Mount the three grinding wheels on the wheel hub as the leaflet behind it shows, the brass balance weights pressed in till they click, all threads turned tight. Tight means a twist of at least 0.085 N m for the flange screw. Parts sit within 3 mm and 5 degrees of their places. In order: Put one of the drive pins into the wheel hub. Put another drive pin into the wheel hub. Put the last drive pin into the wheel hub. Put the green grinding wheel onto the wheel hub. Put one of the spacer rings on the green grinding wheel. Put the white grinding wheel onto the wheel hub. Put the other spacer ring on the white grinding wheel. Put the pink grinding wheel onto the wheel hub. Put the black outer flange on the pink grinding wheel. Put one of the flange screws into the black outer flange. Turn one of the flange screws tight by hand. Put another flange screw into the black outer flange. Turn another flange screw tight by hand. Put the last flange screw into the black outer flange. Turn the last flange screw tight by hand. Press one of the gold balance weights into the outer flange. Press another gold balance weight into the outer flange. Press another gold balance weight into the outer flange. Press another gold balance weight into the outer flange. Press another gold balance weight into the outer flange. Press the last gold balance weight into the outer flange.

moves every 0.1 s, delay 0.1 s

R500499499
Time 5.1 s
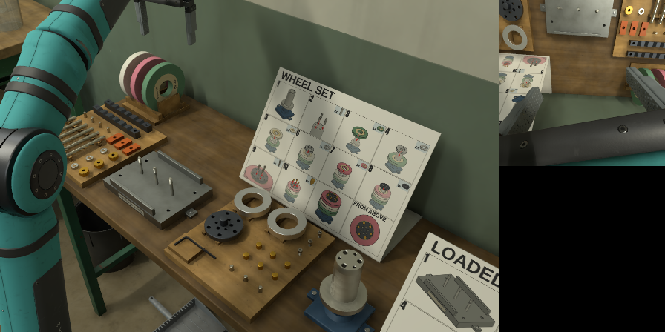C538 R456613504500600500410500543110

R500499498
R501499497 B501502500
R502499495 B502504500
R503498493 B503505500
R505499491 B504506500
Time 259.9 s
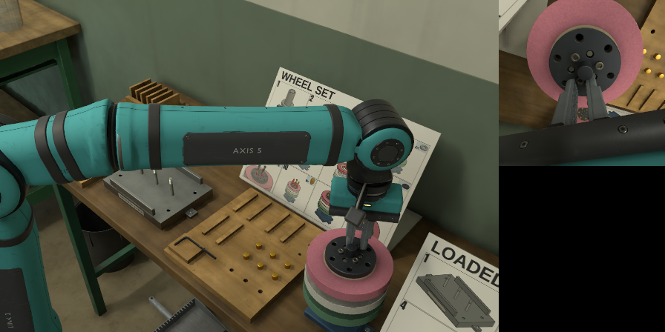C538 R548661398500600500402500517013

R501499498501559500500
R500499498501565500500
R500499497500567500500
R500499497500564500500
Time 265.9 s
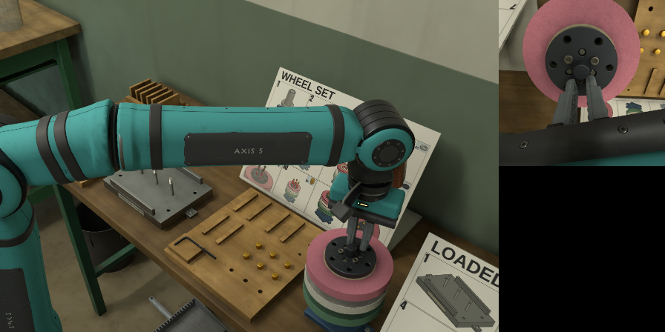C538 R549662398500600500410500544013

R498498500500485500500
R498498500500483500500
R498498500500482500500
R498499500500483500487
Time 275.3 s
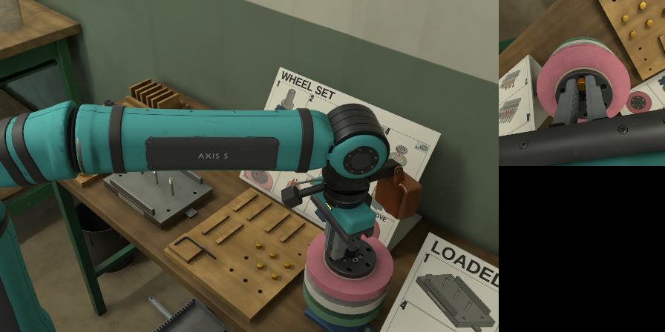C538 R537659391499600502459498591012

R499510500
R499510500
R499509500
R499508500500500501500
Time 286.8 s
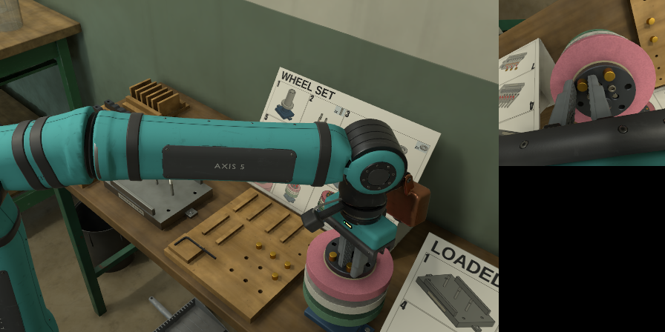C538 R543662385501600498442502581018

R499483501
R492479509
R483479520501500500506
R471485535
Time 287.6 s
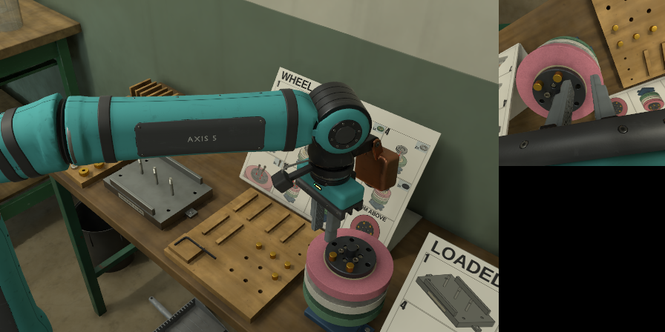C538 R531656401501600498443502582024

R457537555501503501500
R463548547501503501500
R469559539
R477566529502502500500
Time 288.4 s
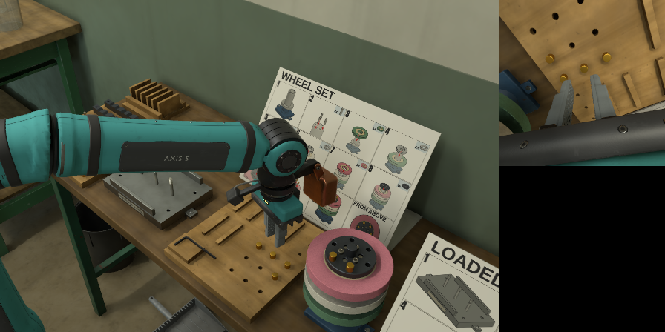C538 R514690425500600499447501585024

R498516500
hold
hold
hold
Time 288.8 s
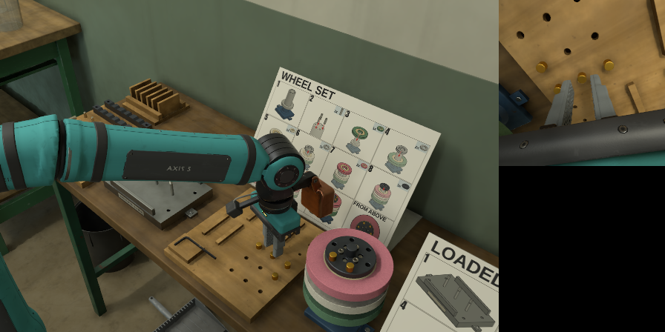C538 R513696425500600500447500585024

hold
R499503500
R499508500
R498511500
R498512499
hold
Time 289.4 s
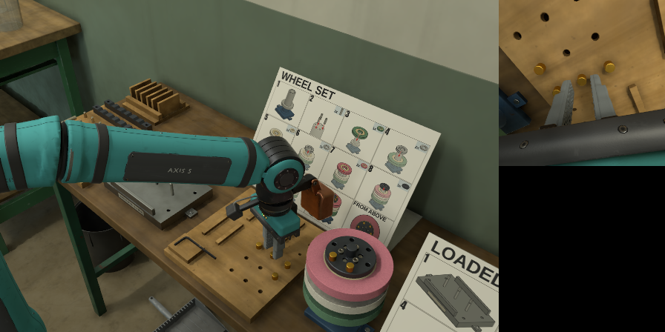C538 R513698425500600500447500585024

R499504499
hold
hold
R499499500
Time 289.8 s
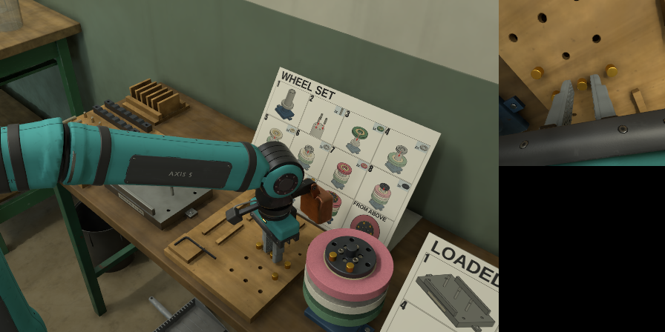C538 R513700425500600500447500585024

hold
hold
R499499500500500500476
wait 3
R499497499
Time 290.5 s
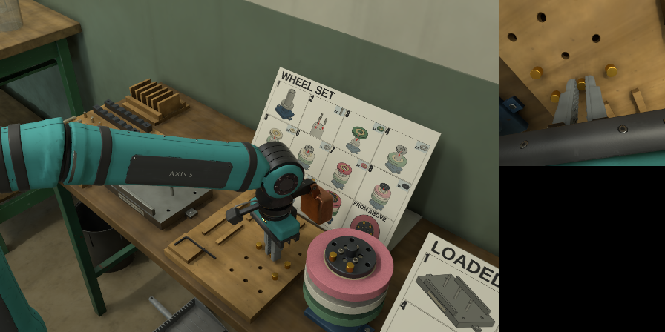C538 R513700425500600500447500585011

R499493499
R499486499
R499476499
R500466499500501500500
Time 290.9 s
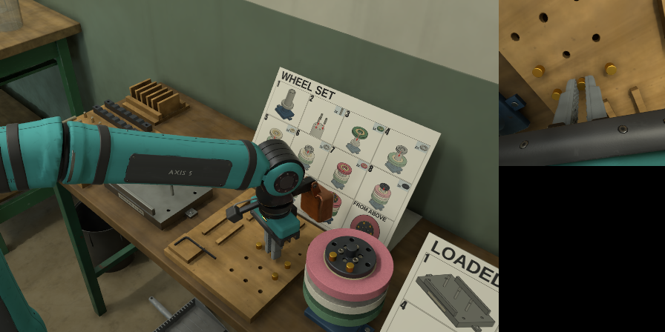C538 R513698425500600500447500585011

R504451496500502500500
R508438493
R516430487500503500500
R523430481500503500500
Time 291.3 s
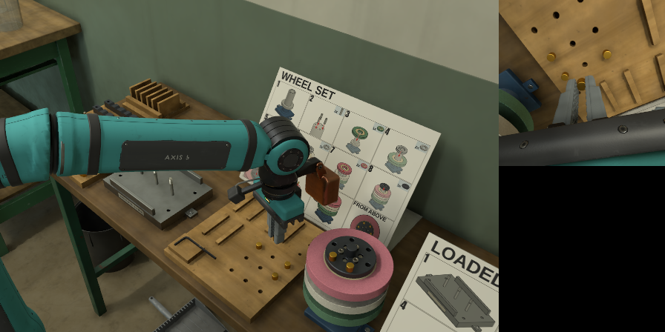C538 R515683424500600500448500586011

R533436474500504501500
R542444468500504501500
R550455462500504500500
R555465458499504500500
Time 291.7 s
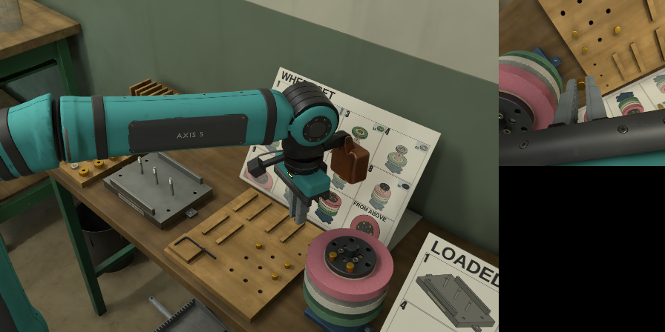C538 R526663416500600501452499588011

R558475455499504500500
R558483454499503500500
R552491459
R542497467
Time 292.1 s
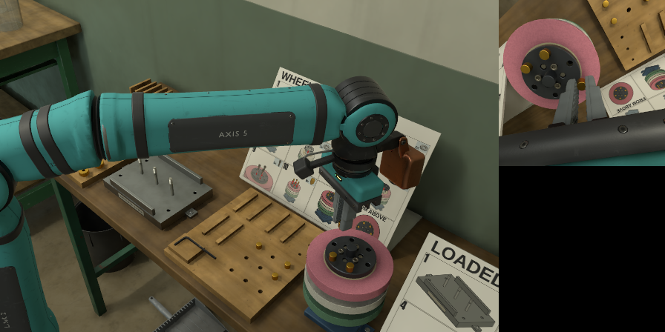C538 R544655402499600500455499589011

R526504479500501499500
R513509489
R503508496
hold
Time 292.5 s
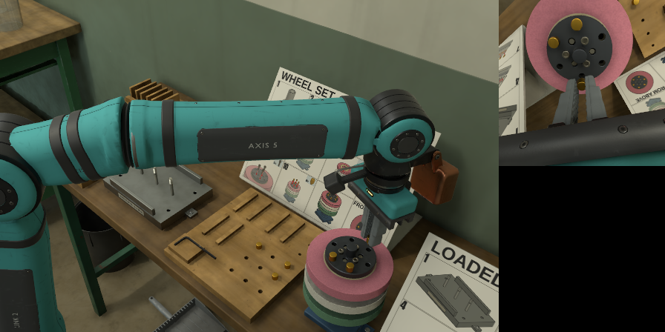C538 R553656396500600501456499590011

hold
hold
hold
R499501500
R499503500
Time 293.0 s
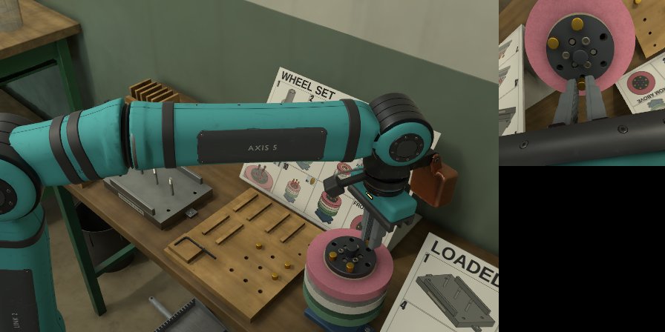C538 R553657396500600500456500590011

R499505500
R499507500
R499508500
R499509500
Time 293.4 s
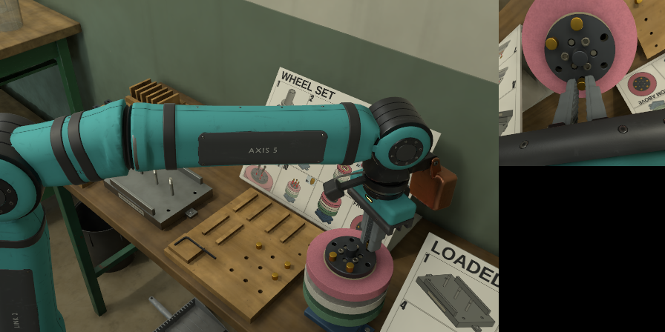C538 R553659396500600500456500590011

R499509499
R499509499
R499509499
R499509499499500501500
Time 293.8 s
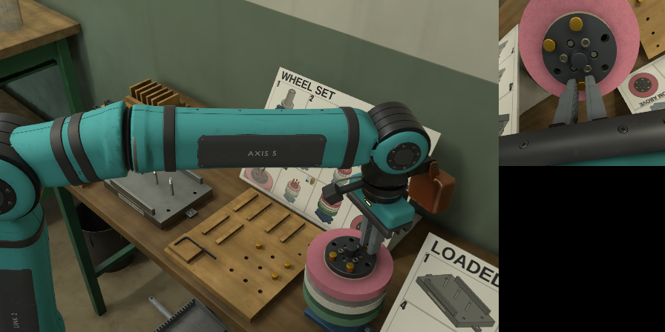C538 R553661396500600501456500590011

R499506499
R499503499
R499501499
R499499499
R499498499
hold
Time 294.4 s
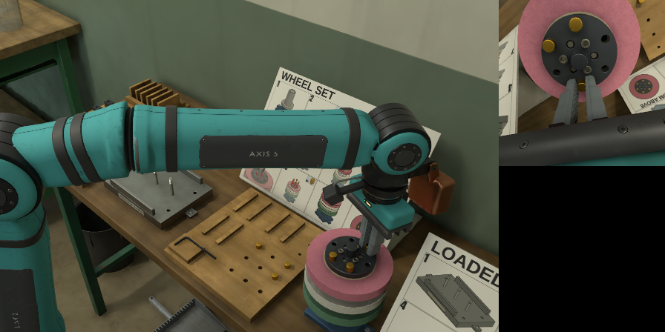C538 R553662396499600500456500590011

R499497499
hold
hold
R499498499
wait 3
R499498499500500500510
R499498499500500500507
hold
R498499500
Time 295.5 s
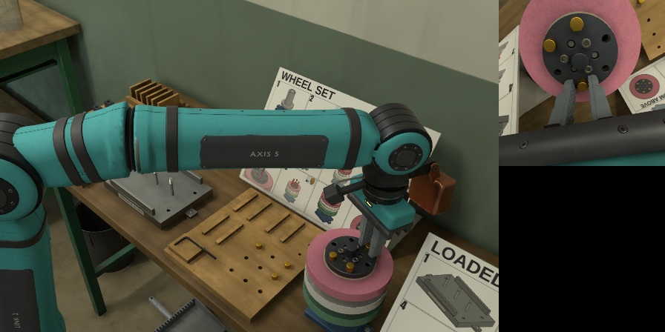C538 R553662396499600500456500590018

hold
R499498500
R499494500
R499487500
R495479502500499500500
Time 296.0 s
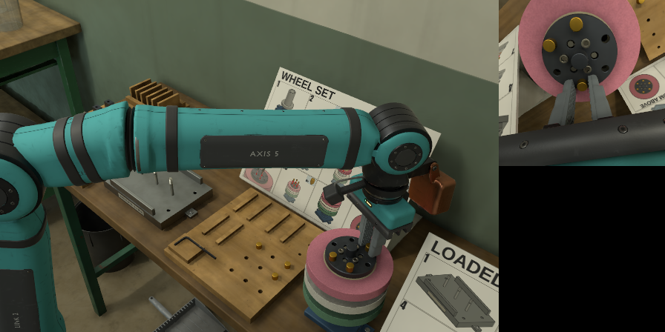C538 R553662396499600500456500590018

R488472507500498499500
R477473514500495499506
R462482525500492500500
R450497533500490500500
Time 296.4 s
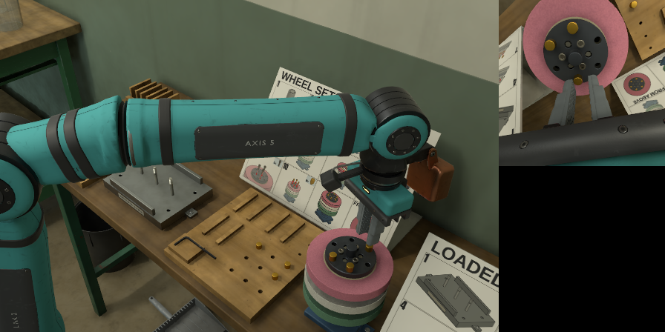C538 R551655398500600500455500589018

R443513538500488500500
R444527538501487500500
R449541534501486500500
R458553528501485500500
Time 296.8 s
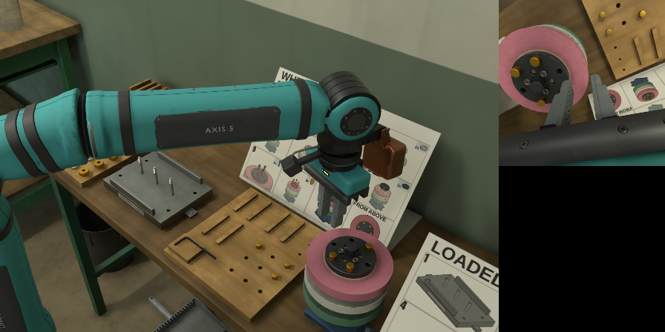C538 R535657409500600499444501583024

R467563521500486500500
R475568515500487500500
R483570510501489500500
R489564506501491500500
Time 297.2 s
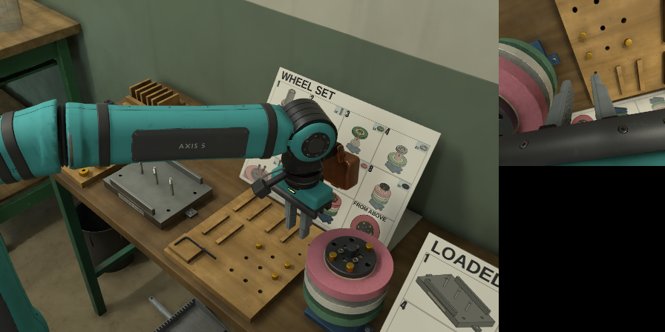C538 R523675417500600499432500573024

R494551503501494500500
R497534501
R498518500
hold
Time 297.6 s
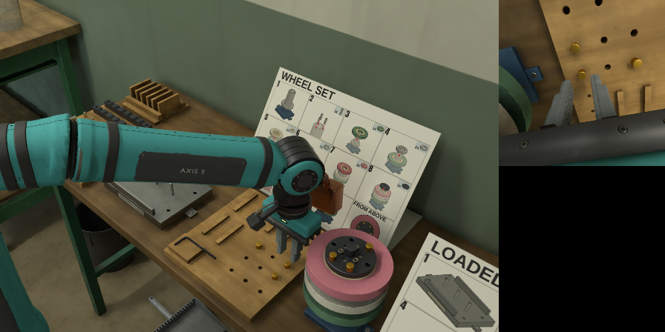C538 R521694418500600500426500567024

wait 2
R499499499
hold
R499503499
R499507500
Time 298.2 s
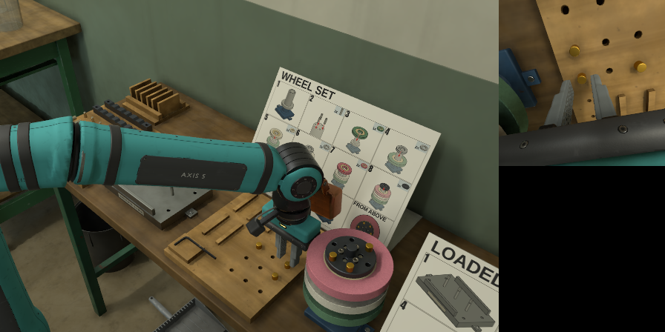C538 R521696418500600500426500567024

R499511500
R499511500
R499508499
R499504499
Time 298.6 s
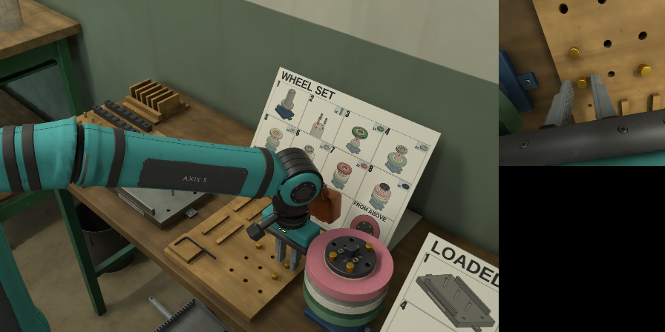C538 R521699418500600500426500567024

hold
hold
hold
R499499500500500500476
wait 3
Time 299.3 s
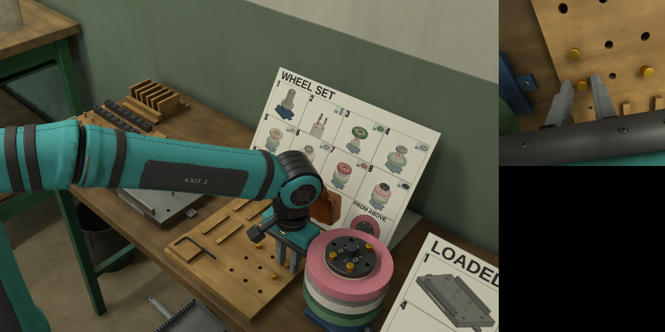C538 R521700418500600500426500567024

hold
hold
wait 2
R499497499
R499491499
